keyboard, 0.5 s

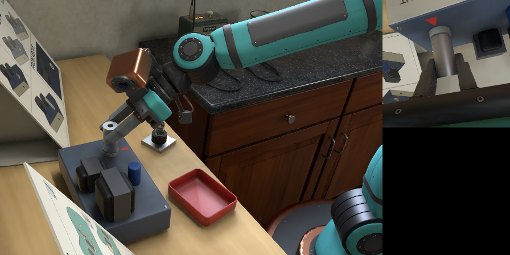R -114 485 664, -71 62 -34, 43 -1 -91, 28. Camera 1396, 6 57 82, 100 -10 0

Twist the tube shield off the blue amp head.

> r1 q20 x6
